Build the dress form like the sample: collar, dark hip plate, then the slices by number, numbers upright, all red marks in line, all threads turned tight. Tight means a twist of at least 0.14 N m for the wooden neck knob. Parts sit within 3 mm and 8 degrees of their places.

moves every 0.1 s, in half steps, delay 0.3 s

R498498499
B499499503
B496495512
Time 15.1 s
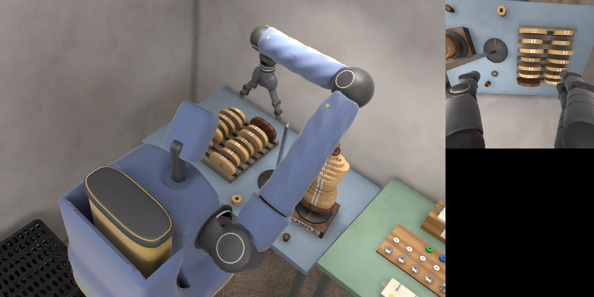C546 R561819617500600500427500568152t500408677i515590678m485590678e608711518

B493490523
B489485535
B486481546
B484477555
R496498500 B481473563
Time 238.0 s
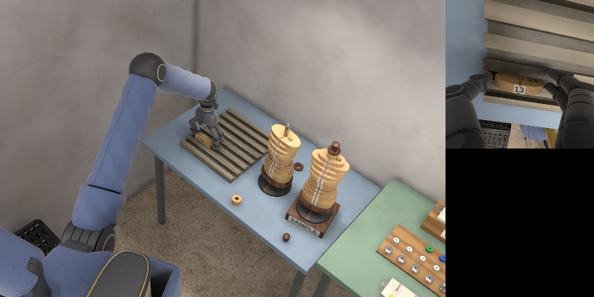C546 R507897641500600500581500442110t500433677i515565678m485565678e457740560

R499496497
hold
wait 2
Rt500513500m500490500
Rt500516501m500484501
Rt500514500m500484500
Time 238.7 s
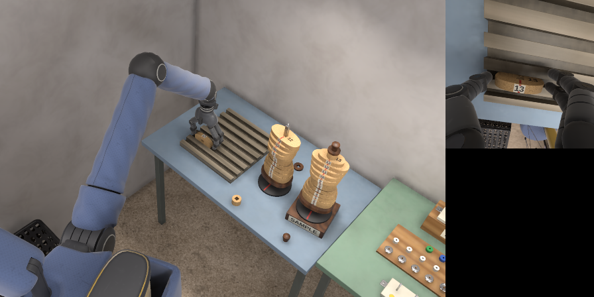C546 R507896641500600500581500442110t500433677i515565678m485565678e457740559

Rt500514499m500484500
Rt500517500
Rt500520499
Rt500521499
Rt500521498
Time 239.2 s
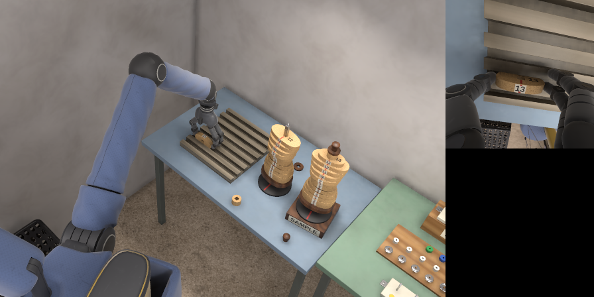C546 R507896641500600500581500442097t500443677i515565678m485559679e457740559

Rt500521498
hold
hold
R501476498
R503454497501500498500
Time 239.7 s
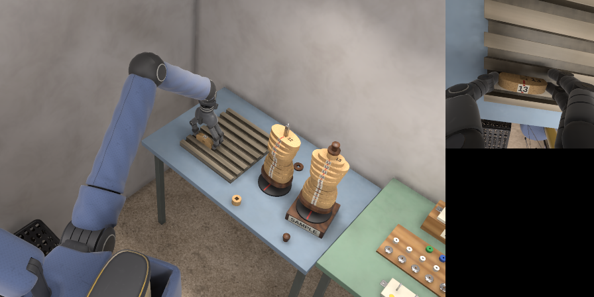C546 R507896641500600500581500442093t500449678i515565678m485564678e457740559

R512434496502500494500
R527424496506502490500
R553426495514504482500
R574432492519504473500
R581434491521504469500
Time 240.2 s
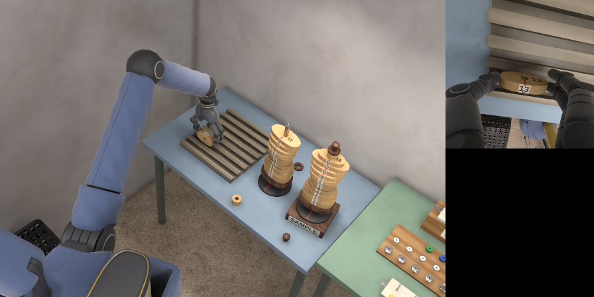C546 R508889640502600501581499442093t500450678i515565678m485566678e455735557

R581432491519504467500
R579426490519502467500
R577424489518502464500
R575420489518500464500
R572422485518500464500
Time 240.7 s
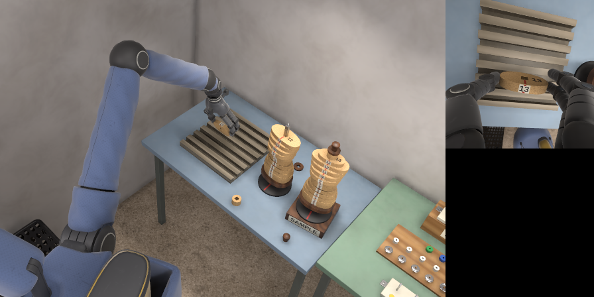C546 R527871639525596516578490438093t500450678i515565678m485566678e443724552

R571420483520500465500
R569420477520500465500
R566418474519500467500
R565418470519498467500
R563420465521498467500e472514511
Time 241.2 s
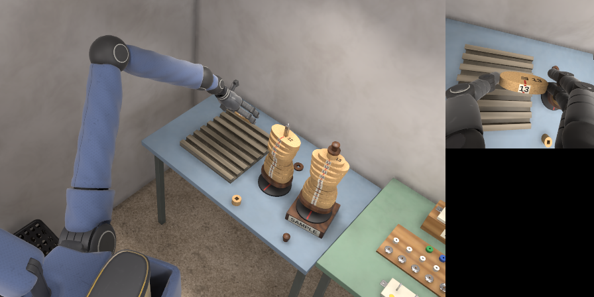C546 R548850637552579531573477435093t500450678i515566678m485566678e430720551

R561420459523498468500
R559420452525496469500
R555424442527496470500
R552428432528496472500
R546434426530494477500
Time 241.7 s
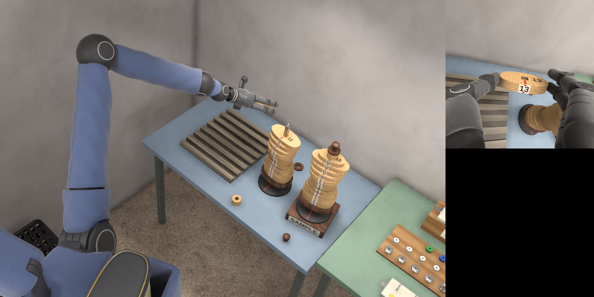C546 R566828629572554545566469431093t500450678i515566678m485566678e421719550

R542440415531492480500
R534448406533492483500
R527458399535490488500
R520468398533490492500
R516478414526492493500
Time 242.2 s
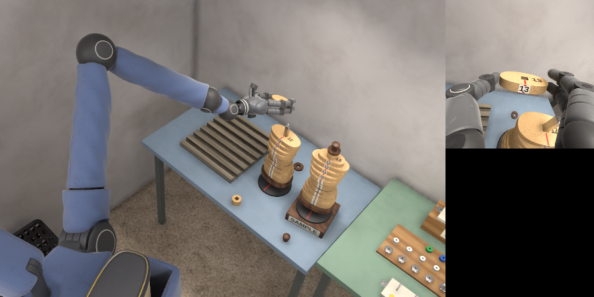C546 R578809612578523559563473427093t500450678i515566678m485566678e422718549

R509488437519494496500
R504494467511496498500
R501496487
hold
hold
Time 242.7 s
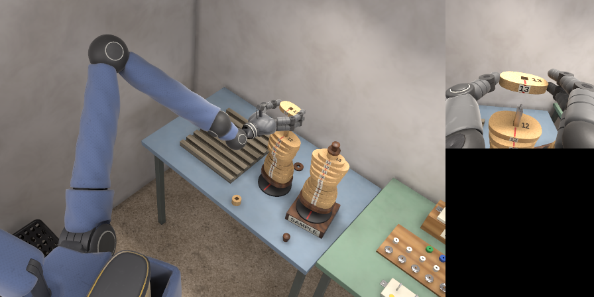C546 R583800589574502568567486427093t500450678i515566678m485566678e431719550

R501498498
hold
R501508498
R501526498499500502500
R501542498e533508504
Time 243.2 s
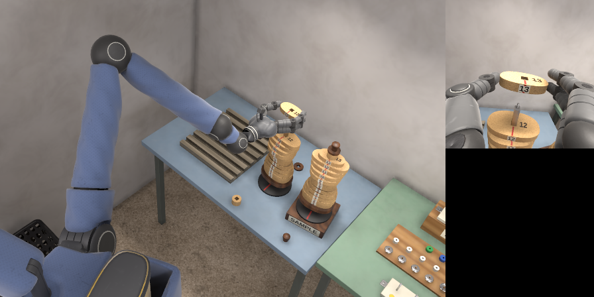C546 R583800588573500568568488427093t500450678i515566678m485566678e432719550

R499550497
R499548497
R501540498
R501530498
R499522497
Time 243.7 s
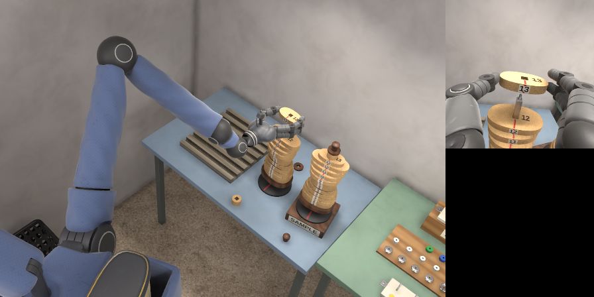C546 R583809588573501568568488427093t500450678i515566678m485566678e438720550

R499512497
hold
hold
hold
R501508498
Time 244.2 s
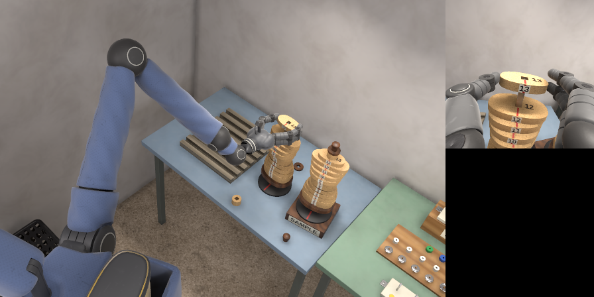C546 R583817588573501568568488427092t500450678i515566678m485566678e444722551

R501520498
R501526498
R501526498
R501528498
R501528498
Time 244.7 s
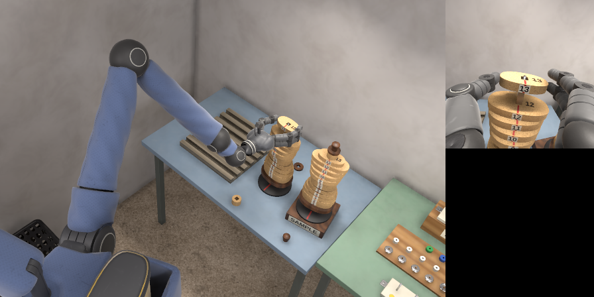C546 R583819588573501568568488427092t500451678i515566678m485566678e446723551

R501528498e539506498
R499524497e537508497
R499512497500502500500e522508500
Re507506503
R498496499500500500500e503504503
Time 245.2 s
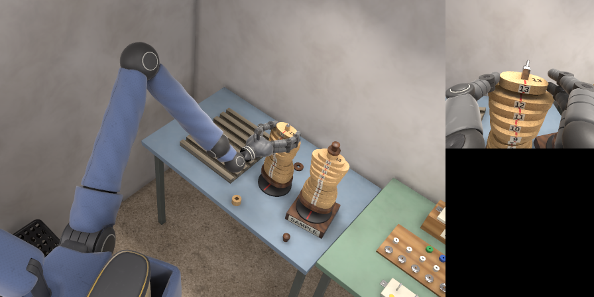C546 R583827588573501568568488428092t500451678i515566678m485566678e454724550

Re505506504
hold
Rt500499499
R501496498t500493501i500504501m500484502
Rt500481503i500511502m500499504
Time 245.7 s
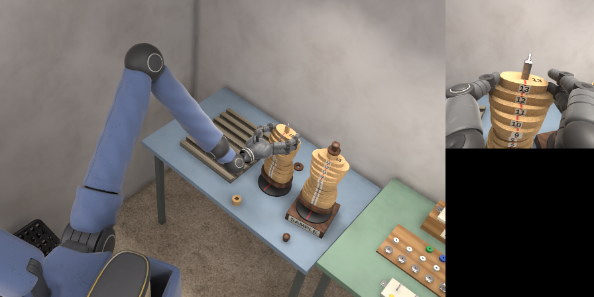C546 R583829588573501568568488427092t500451678i515566678m485566678e457724550

Rt500469501i500519500m500518501
Rt500468498i500519499m500525499
Rt500481497m500518497
Rt500491498i500506499m500511498
Rt500494498
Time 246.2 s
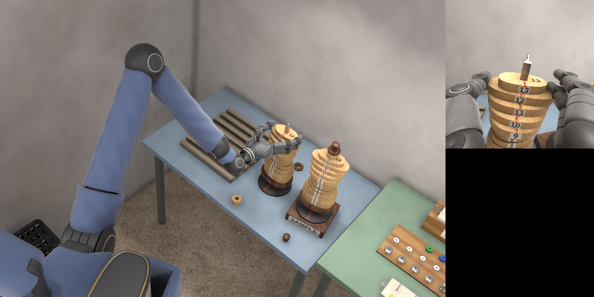C546 R583829588573501568568488427131t500424680i515581679m485574681e457724550

Rt500497499
R497496497
R489492489
R482486480
R479482477
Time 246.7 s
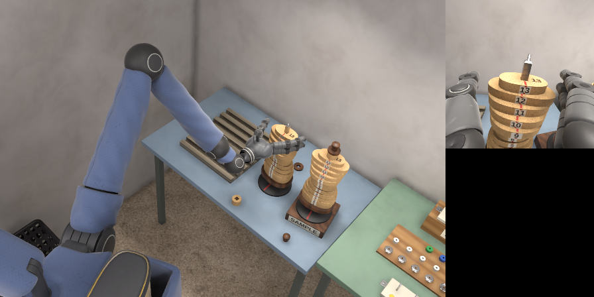C546 R583829588573501568568488427152t500408677i515591678m485590678e457724550

R480482479
R487488489e498492495
Re505500498
hold
hold
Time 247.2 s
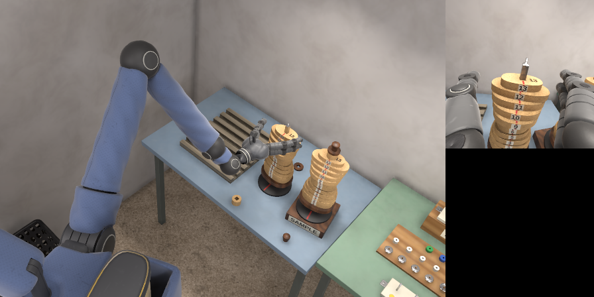C546 R578826584573501568567488427152t500408677i515591678m485590679e454721548

hold
R499492497e505502504
R499486497e505494504
R499476497e505484504
R499468497e505476504
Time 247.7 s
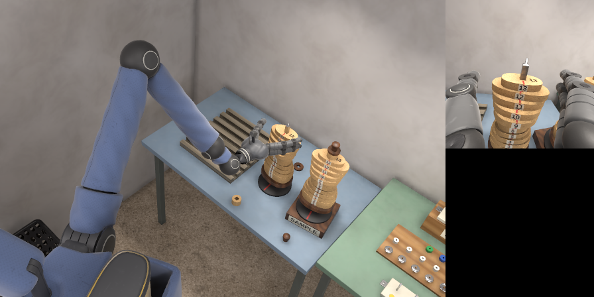C546 R578826584573501568568488427152t500408677i515591678m485590679e454720547

R499460497e505470504
R499454497e500466506
R501448498e493464508
R501446498e491464507
R499450497e498464506
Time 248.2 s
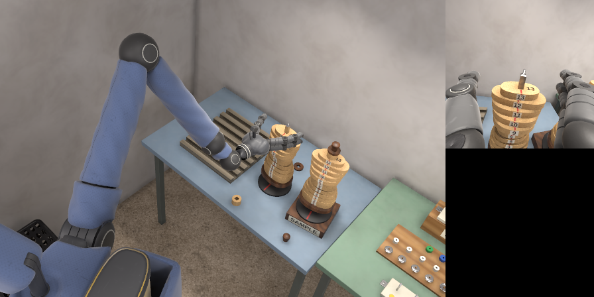C546 R578819584573501568568488427152t500408677i515591678m485590679e454714547

R499452497e502462505
R499454497e507462503
R499454497e506462502
R499458497e507464503
R501456498e505464504
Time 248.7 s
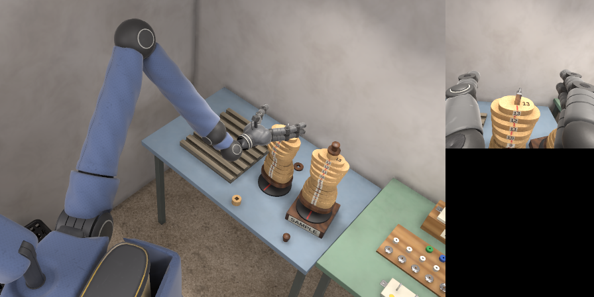C546 R578806584573501568567488427152t500408677i515591678m485590679e451703548

R501456498e507464503
R499454497e503464503
R499456497e503464503
R499456497e503466503
R499458497e505466504
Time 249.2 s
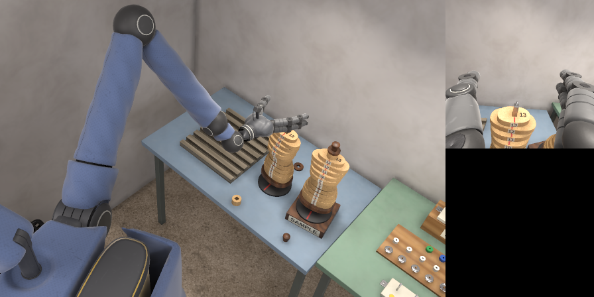C546 R578795584573501568568488427152t500408677i515591678m485590679e452691548

R499458497e507466505
R499458497e509464504
R501456498e507462503
R499456497e507464503
R499456497e505464504
